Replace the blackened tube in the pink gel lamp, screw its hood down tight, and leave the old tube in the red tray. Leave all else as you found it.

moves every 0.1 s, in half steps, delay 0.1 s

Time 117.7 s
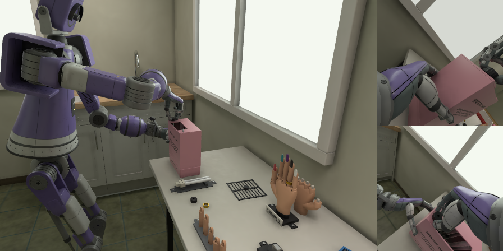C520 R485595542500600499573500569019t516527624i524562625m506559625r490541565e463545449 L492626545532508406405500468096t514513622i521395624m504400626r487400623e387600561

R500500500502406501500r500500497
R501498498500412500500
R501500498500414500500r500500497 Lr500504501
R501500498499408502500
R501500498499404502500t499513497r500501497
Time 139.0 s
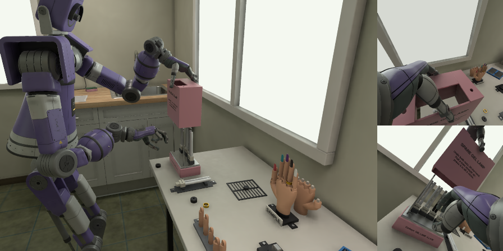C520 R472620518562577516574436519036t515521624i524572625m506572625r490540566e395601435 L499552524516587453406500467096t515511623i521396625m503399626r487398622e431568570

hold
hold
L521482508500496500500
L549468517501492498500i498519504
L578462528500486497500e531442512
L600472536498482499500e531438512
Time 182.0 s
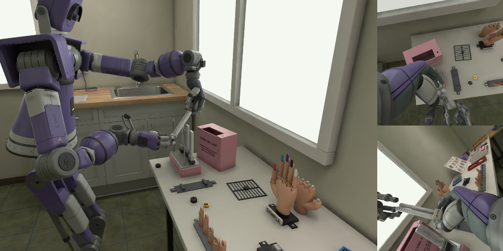C520 R486602493581517556556500417028t515527624i523568625m506570625r490543556e404594420 L505577507459572444439433458030t515477624i524430625m506432625r490459566e445541560

L487518491t500496500i500504500m500505500
Lt500496500i500504500m500505500
Lt500496500i500504500m500505500
Lt500496500i500504500m500505500
Lt500496500i500504500m500505500
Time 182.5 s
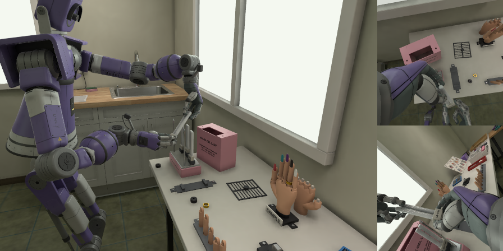C520 R486602493581517556556500417028t515527624i523568625m506570625r490543556e404594420 L503581505459572443440432458018t515471624i524436625m506439625r490459566e444545561

Lt500495500i500504500m500505500
Lt500495500i500504500m500505500
Lt500500499i500504500m500501500
Lt500501499i500504500m500500499
Li500504500
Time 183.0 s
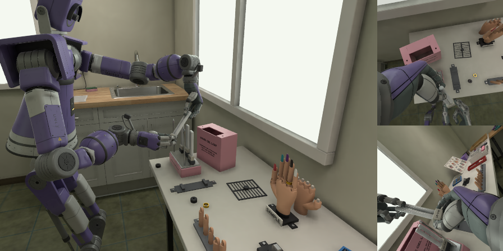C520 R486602493581517556556501417028t515527624i523568625m506570625r490543556e404594420 L503580505459572443440432458010t515468624i524442625m507443626r490459566e444544561

Li500505500
Li500505500
Lt500498500i499501500m500501500
Lt501492499i499502499m499503499r500500499
Lt502487497i498504498m499505498r500500497
Lt502487496i499505497
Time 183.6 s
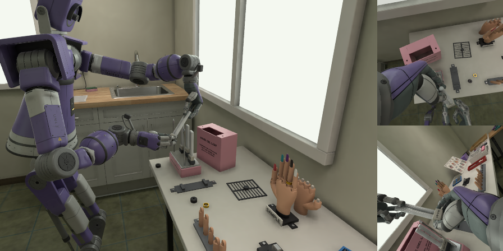C520 R486602493581517556556500417028t515527624i523568625m506570625r490543556e404594420 L503580505459572443440432458008t515468624i524446626m506444625r490459565e444544561

Lt502487496i498508497m500507497r500500497
Lr500500497
Lt501492498i499507498m500506498
Li499506498r500500497
Lt502491498
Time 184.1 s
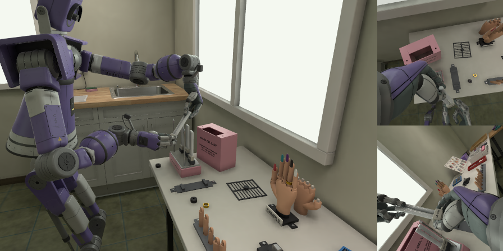C520 R486602493581517556556501417028t515527624i523568625m506570625r490543556e404594419 L503580505459572443440432458006t514467624i524446626m506445625r490459561e444544561

Rt502512497i499491498m500497500 Lt502490497m499504498r500499497
Rt501504499i500497499m500499500
Rt500499500i500501500m500501500e489506505
Rt500499500i500501500 Lr500499499
Rt500498500i500502500m500502500
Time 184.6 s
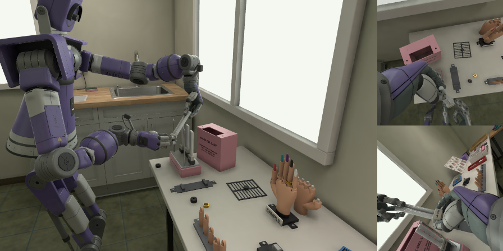C520 R486602492581517556556501417030t515526624i524570625m506571625r490543556e403594420 L503580505459572443440432458006t514467624i524446625m506445625r490458557e444545561

Rt500498500i500502500m500503500
Rt500493500i500506500m500506500r500499502
Rt500491500i500507500m500507500r500499505
Rm500504500r500499505
Rr500499505
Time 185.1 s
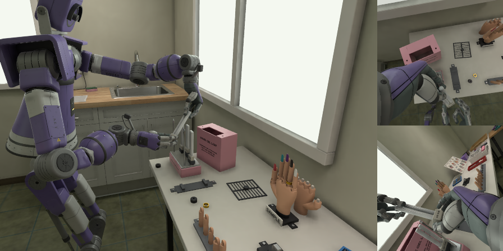C520 R486602493581517556556500417042t514519624i524576626m506577625r490542558e402595420 L503581505459572443440432458006t515467624i524446626m506445625r490458556e444545561

Rr500499505
Rr500499505
hold
hold
R495500497e486504502
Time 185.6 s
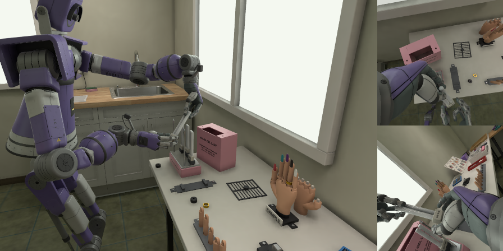C520 R486602493581517556556500417048t514515624i524578625m506578625r490540566e402595420 L503581505459572443440432458006t515467624i524446626m506445625r490458556e444545561

R474494482498500499500
R450492470496498499500
R447496478481494499500
R460506501467488499500 L498498499501500498500
R477516523453484497500 L497490508505504489500
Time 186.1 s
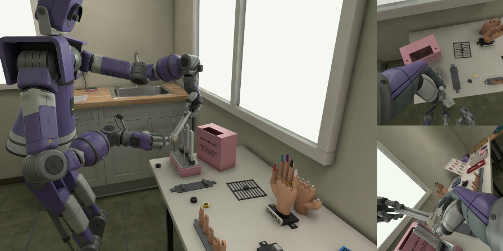C520 R478601488580520556558496419048t514515624i524578625m506578625r490540566e396593415 L503580505459572443440432458006t515467624i524446626m506445625r490458556e444545561

R489520536448482498500e520498502 L495480518513510478500
R496522544446480497500e529500511 L490468528520514465500
R496522544445480498500e528500512 L488460531524516458500
R496522544446480497500e526502516 L487460532524518456500
R495524545445480498500e526502518 L487460532525518454500
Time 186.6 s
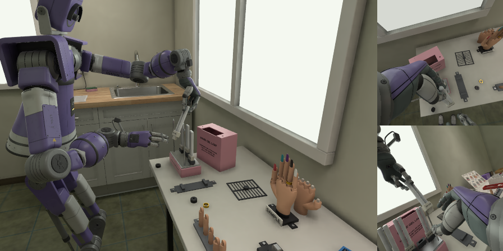C520 R474606497572544553569461439048t514515624i524578625m506578625r490540566e400593415 L502575510473586456423454457006t515467624i524446626m506445625r490458556e442544570

R496524544447480499500e525504520 L487466532525518457500
R496522544445480498500e527504524 L490472532524518458500
R495524545445480498500e528504527 L499514529517514468500t500490497i498507497m500503499r500499499
R495524545446482497500e528504530 L513558524512508479500
R495524545446480497500e529504532 L523594516507504490500
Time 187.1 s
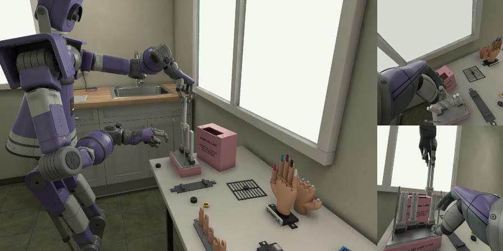C520 R473613508565565538575438477048t514515624i524578625m506578625r490540566e407594421 L501569519503597478407495464006t515467624i524446626m506446625r490457556e437543583

R496524544447480499500e529502535 L528606512
R496520537454484499500e524502532 L521590508t501489497
R497516529465488498500e520500527 L514568505t501487496i498508497m500504498
R496510517481492499500 L506554502t501489497i499507498
L503536502t501490497i499506498m500503499
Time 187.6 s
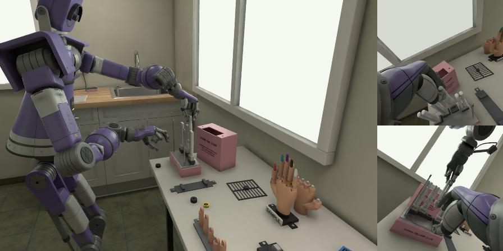C520 R471620518563576517574435516048t514515624i524578625m506578625r490540566e414595430 L506592522507598481406500466006t514467624i524446625m506445625r490457556e433553583

R500500500 L500522500
R500502500500500500500 Li498507497
hold
L500500500
hold
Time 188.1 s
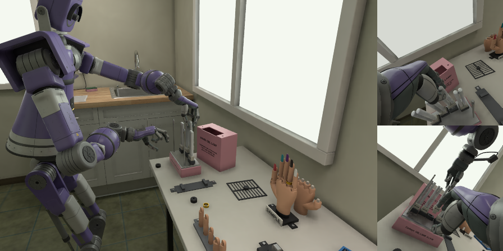C520 R471620518563576516574435519048t514515624i524578625m506578625r490540566e414595430 L507597522507598481406500466006t514467624i524446625m506445625r490457556e432555583

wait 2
L501508498502508501500
L501516498506514502500
L501522498506514502500
L501520498503510502500e502498501
L500520500
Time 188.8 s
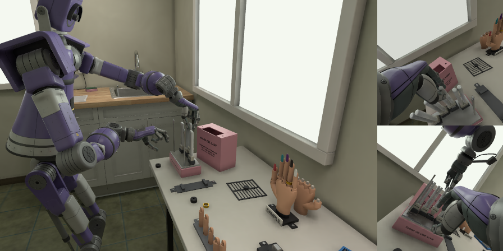C520 R471620518563576516574436519048t514515624i524578625m506578625r490540566e414595430 L507600522505598483404500473006t514467624i524446625m506445625r490457556e432556583

L499516502
L500510500
L500504500
hold
hold
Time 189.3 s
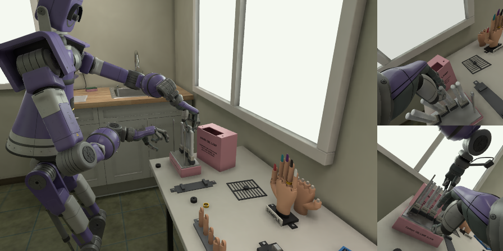C520 R471620518563576516574435519048t514515624i524578625m506578625r490540566e414595430 L507604522504599483403499475006t514467624i524446625m506445625r490457556e432556582

L500504500t501488496m500504498
L500510500t502482494i498511496m500507497r500500501
L500514500t502481493m500508496
L500516500t502480493i497512495
L500518500t502479493i496513495
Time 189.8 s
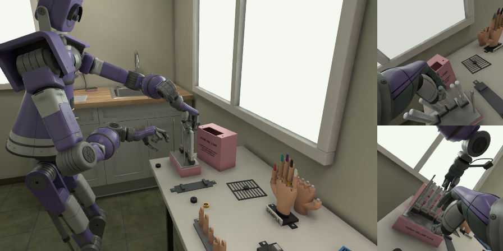C520 R471620518563576516574435519048t514515624i524578625m506578625r490540566e414595430 L507605522504598483403500475004t514466624i525447625m507446625r490457556e432557582

R500500500 L497524500t503477491i496514494m499509496r500500499
L499528502502500501500t503474489i496515493m498510495
L498532503t504473489i495516493
L499528504i495512494m498512494
hold
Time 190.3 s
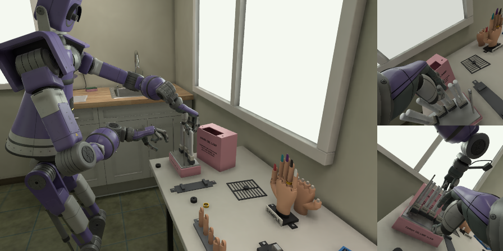C520 R471620518563576516574435519048t514515624i524578625m506578625r490540566e414595430 L507607521505598483403501475001t511464623i524449625m505447624r490457556e431558582

L500518507
L500510507
L503504507
L503500507
hold
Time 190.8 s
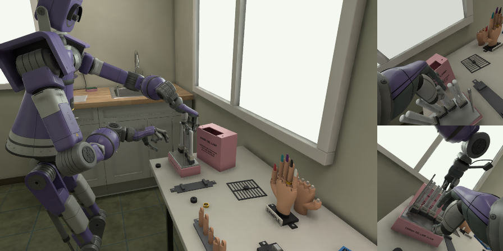C520 R471620518562576516574436519048t514515624i524578625m506578625r490540566e414595430 L506607522504599483403500476001t510465623i524450624m503447624r490457556e431558582

L502502504
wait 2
L502498504t507476491i497510496m502510495
L502496504t507479493i497508497m502509496
L502492504t506482494i498507497m502508496
L502490504t506484495m501508496
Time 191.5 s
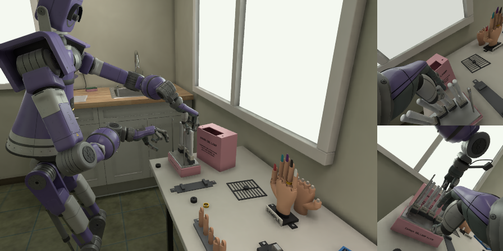C520 R471620518563576516574435519048t514515624i524578625m506578625r490540566e414595430 L506606522504599484403500475002t511465624i523449625m504447625r490457556e431558582

Lt505486495i498508497m501507496
Lt504487496
Li498507497
Lt504487496
Lt504487496m499506497
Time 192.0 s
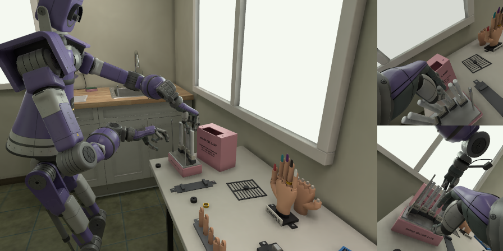C520 R472620518563576516574435519048t514515624i524578625m506578625r490540566e414595430 L507606522504599484403500475003t512466624i524448625m506447625r490457556e431558582

Li498506498
L500494500500496500500t504484495i497507497m499508496r500500501
L500496500500474500500t506473489i496513494m499513493r500501501e509498484
L500500503500456500500t507466483i495517491m499517490
L500506500500466500500
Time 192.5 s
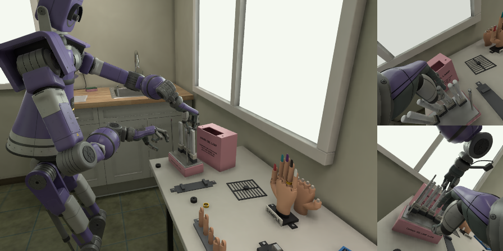C520 R472620518563576516574435519048t514515624i524578625m506578625r490540566e414595430 L507605522506599484407500464001t509464623i523451624m502446625r490457556e432558581

L497512500t511466483i496512495m502519489r500500499
L497516498i496511495m499523486r500499499
L496520502
L497530500t510471486i495507496m498522487
L496538502t511467484i495508496m498523486
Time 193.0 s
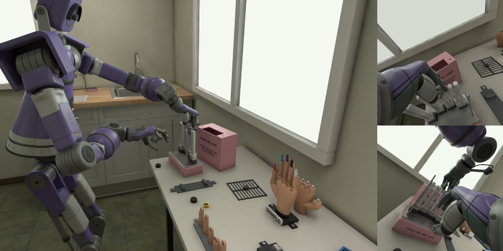C520 R471620518563576516574435519048t514515624i524578625m506578625r490540566e414595430 L508606522509598485411502454000t509462623i525454623m506445625r490457556e433559577

L496540502t510467483i494510494m499519489
L496538502i495512494m499519490
L496528502
L496516502
L497510505i497514492
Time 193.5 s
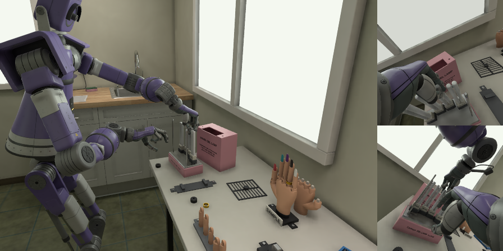C520 R471620518562577516574436519048t514515624i524578625m506578625r490540566e414595430 L508607522509598485411502455000t507461622i521452624m504444626r490457555e433560577

L497502508
L497502508
hold
hold
Li496513494m500521488
Lt511471487i497511495m500520489
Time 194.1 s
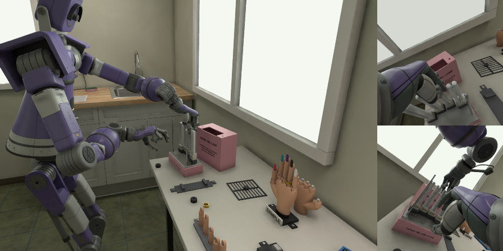C520 R471620518563576516574435519048t514515624i524578625m506578625r490540566e414595430 L507607522508599485411501454000t508461622i523453623m504443626r490457555e433560577

L498500503t509477491i497509496m500517491
L498496503t508481493i497508496m499515492
L498492503t507484494i497507497m498514493
L499490502t507485495i497506497
Lt507487496m497513494
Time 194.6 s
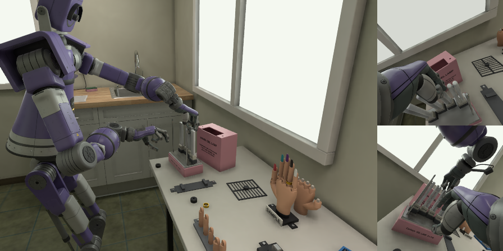C520 R472620518563576516574435519048t514515624i524578625m506578625r490540566e414595430 L507606523508599485411500454000t509461623i524452624m508443627r490457555e433559577

Lt507488496i498505497m499512494
Li498505498
Lt507488497m500511495
Lt507489497
Li499505498
